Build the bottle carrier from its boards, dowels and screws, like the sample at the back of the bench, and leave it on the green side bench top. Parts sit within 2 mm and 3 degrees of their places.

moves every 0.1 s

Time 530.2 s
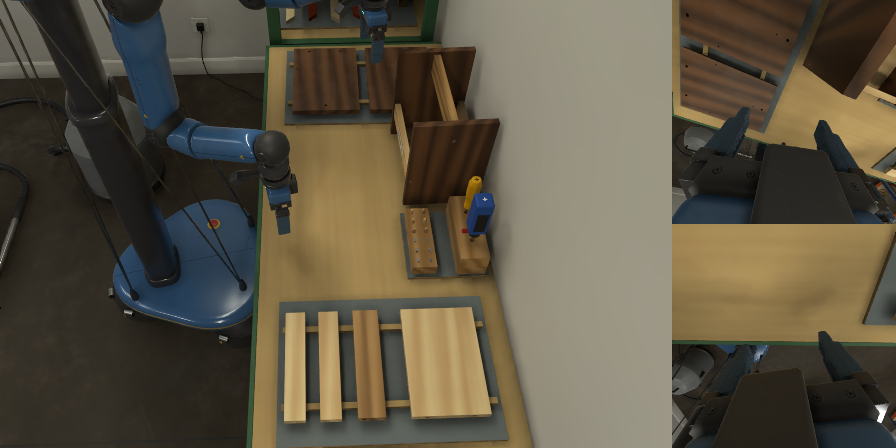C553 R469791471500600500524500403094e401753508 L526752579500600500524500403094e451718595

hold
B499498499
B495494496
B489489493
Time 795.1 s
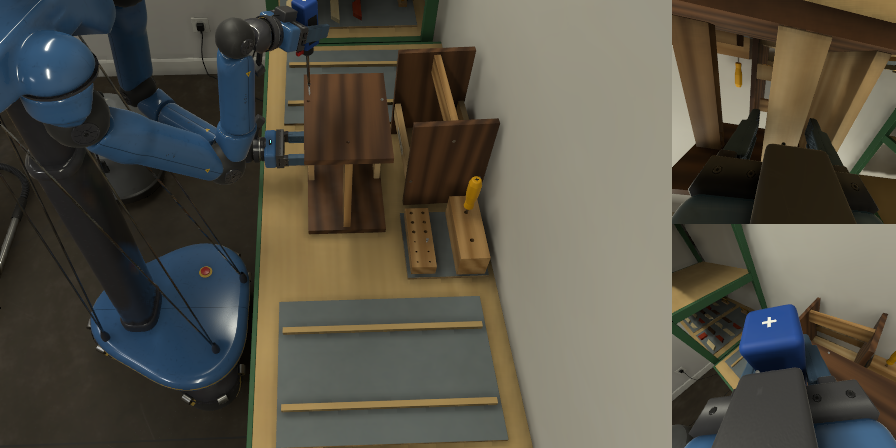C553 R492699530565536568573499431046e439755481 L490788524600501504496500600066e367777569

R497510502
R499506500
hold
hold
hold
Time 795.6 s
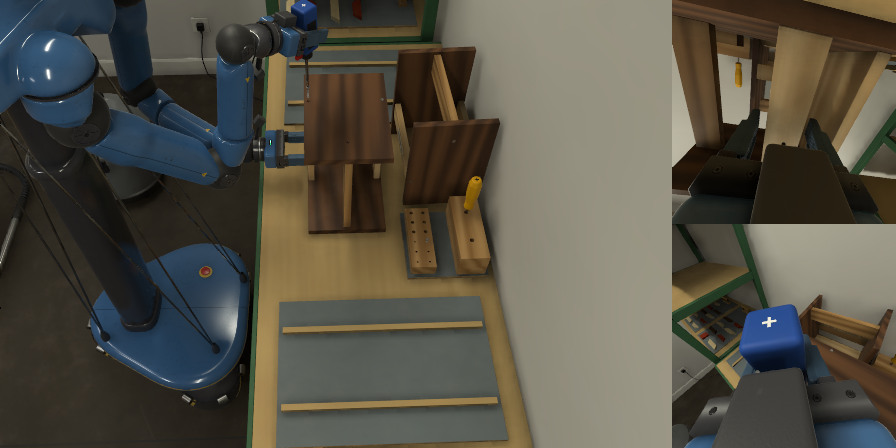C553 R492702531564535568573500431046e436758480 L490788524600501504496500600066e367777569

hold
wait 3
R499501500 L499499500500500499500
R499502500
R499504500 L499499500
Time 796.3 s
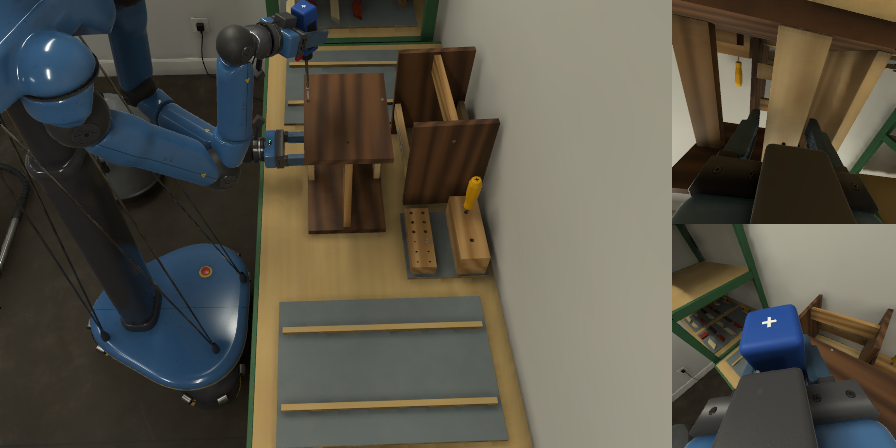C553 R492702531564535568573500431046e436759479 L490788524600500504496500600066e367777569

R500505499 L499499499
R500507499500499500500
R499508499
R499509500
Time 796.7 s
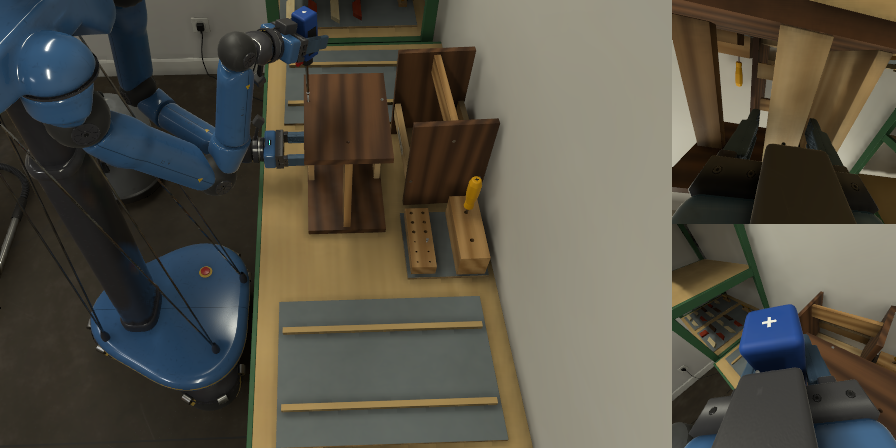C553 R492706530564535569573500432046e433761478 L490788524600500504496500600066e367777569

R499509500 L499499500500500499460
R500508500 L499499501500500499460
R500506500 L499500501500500500460
R500505499 L500500500
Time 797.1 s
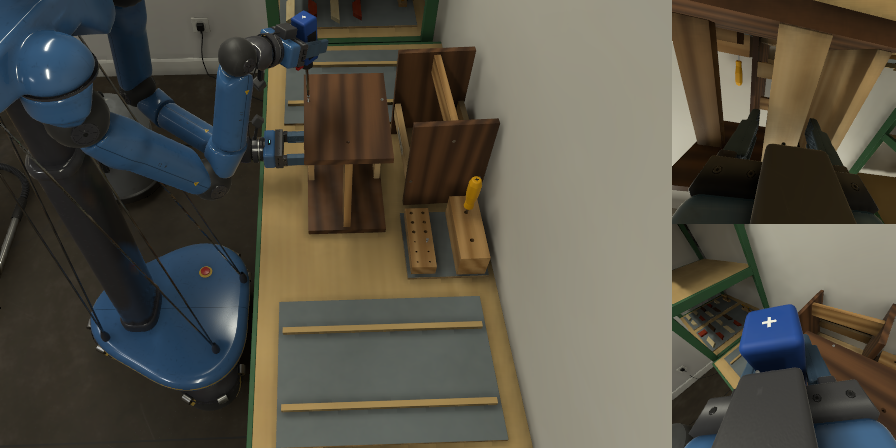C553 R492709531564534569573500432046e431763476 L489788524600499504496500600066e367777569

R500506500
R501506500
hold
R502507500 L501500500500500500460
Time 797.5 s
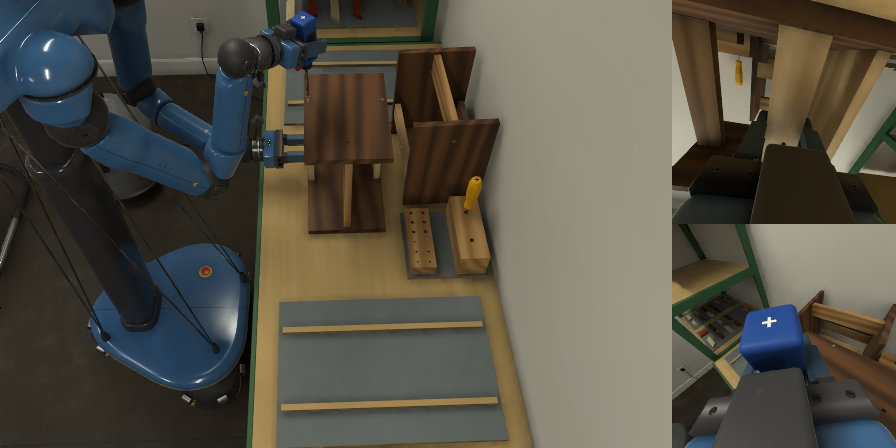C553 R491709530564534569574499432046e430764476 L489788524600499504496500600045e367777569

L501500500500501500460
L501500500500501500490
L501500500500500500490
L501500500500500500490
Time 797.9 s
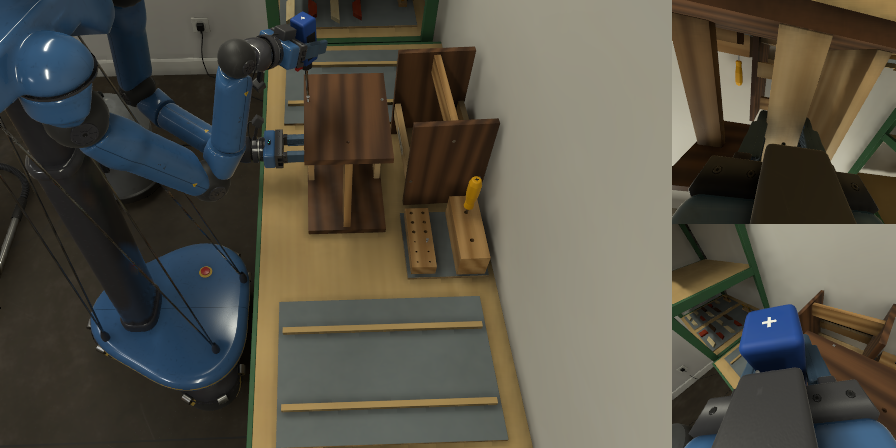C553 R491709530564534569574499432046e430764475 L489788524600499504496500600045e367777569

hold
hold
hold
hold
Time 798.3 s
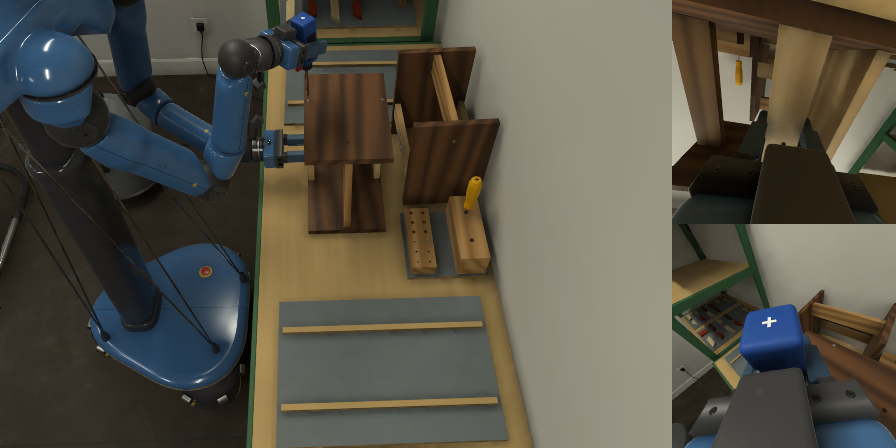C553 R491709530564534569574500432046e430764475 L489788524600499504496500600044e367777569

hold
hold
hold
L502500500
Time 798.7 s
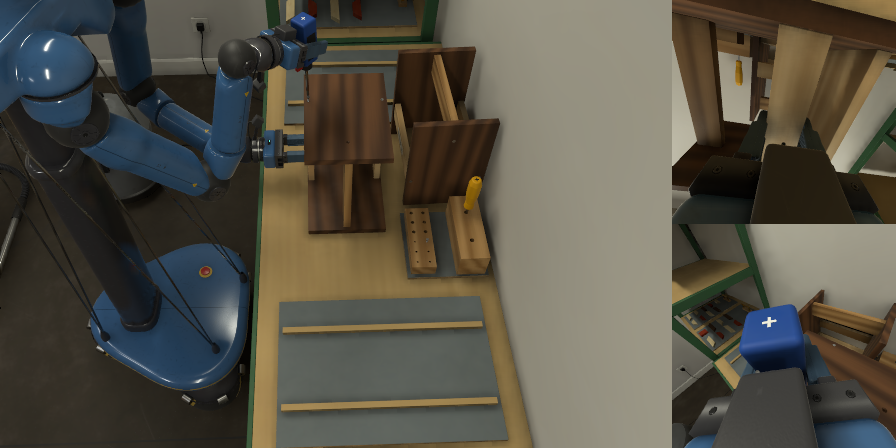C553 R491709530564534569574500432046e430764475 L489788524600499504496500600044e367777569

hold
hold
hold
hold
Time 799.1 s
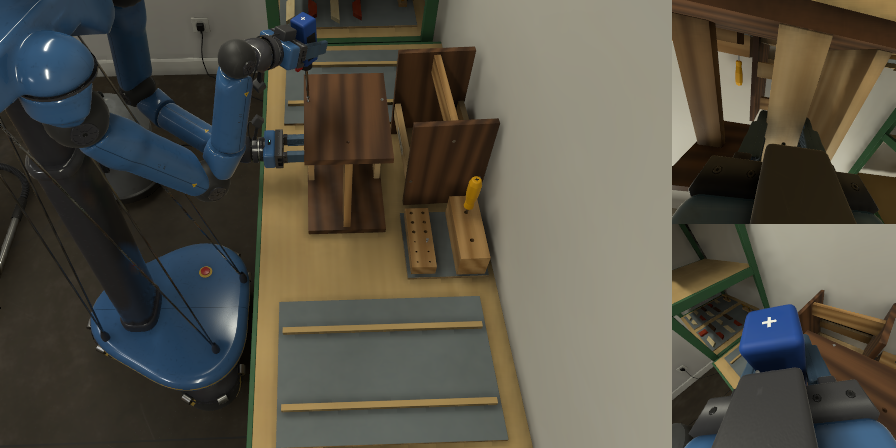C553 R491709530564534569574499432046e430764475 L489788524600499504496500600044e367777569

hold
R501506500
R501508500
R502511500
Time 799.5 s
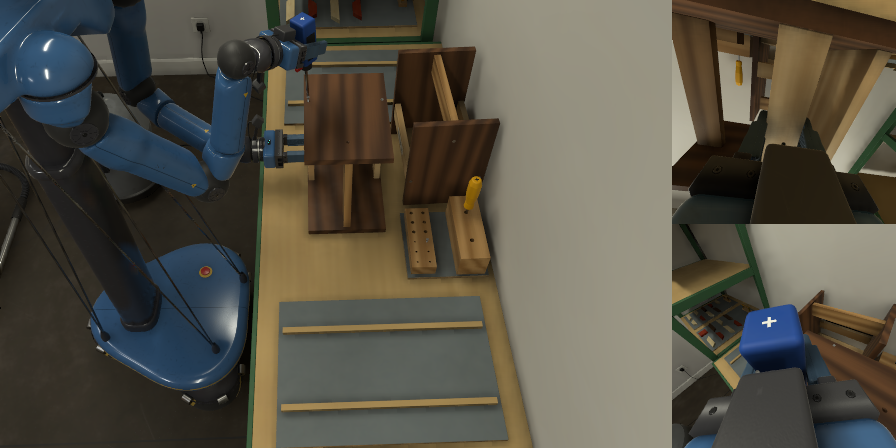C553 R491709530564534569574499432046e429764475 L489788524600499504496500600044e367777569

R502513500
R503514500
hold
R504515501
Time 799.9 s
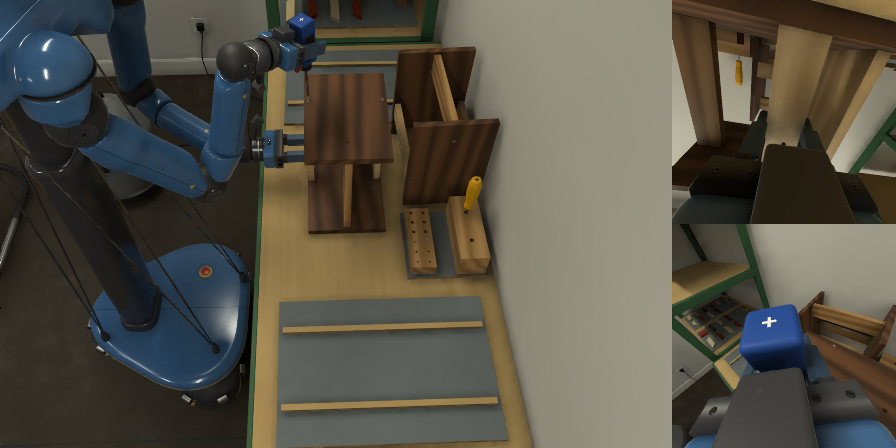C553 R491710530564533569574499432046e429765475 L489788524600499504496500600044e367777569

R504515501
R504515501
R504515501
R504515501
